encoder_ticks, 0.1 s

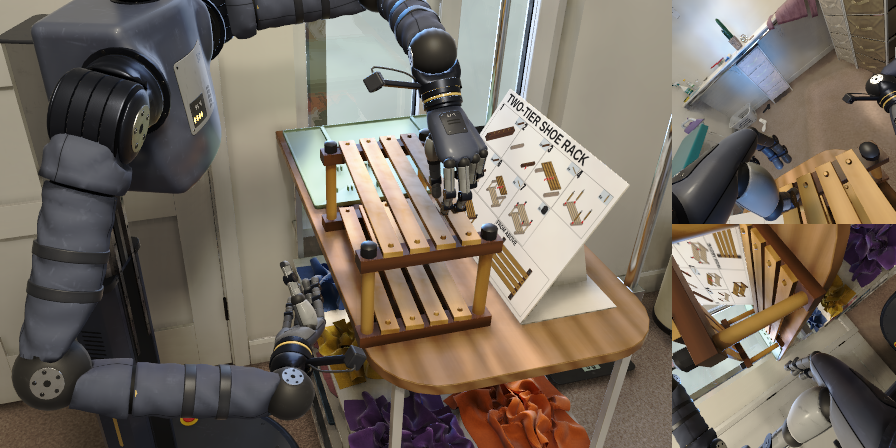R joints -14 32 -14 99 119 -79 55, 290 -99 128, -30 77 56, 24 63 -74, 96, tips 15 -12 123, 21 106 124, 4 106 125, -13 107 122, -28 104 102. L joints 96 23 -97 98 88 -48 12, 513 -57 268, 1 0 -100, -42 91 0, 33, tips 15 -23 124, 24 -71 125, 6 -71 125, -10 -40 66, -21 -39 60. Torso joints 816. Base. Camera 461 -967 806, -11 83 -55, 99 12 -1
1891,2407,1892,3173,3407,1150,2673,96,15,-12,123,21,106,124,4,106,125,-13,107,122,-28,104,102,3145,2309,945,3162,3046,1497,2184,33,15,-23,124,24,-71,125,6,-71,125,-10,-40,66,-21,-39,60,816,0,0,2048

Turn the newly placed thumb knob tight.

1889,2408,1893,3179,3408,1152,2677,96,15,-12,123,21,106,124,4,106,125,-13,107,122,-28,104,102,3142,2299,952,3225,3051,1495,2176,32,15,-23,124,24,-71,125,6,-71,125,-10,-41,65,-21,-39,60,814,0,0,2048
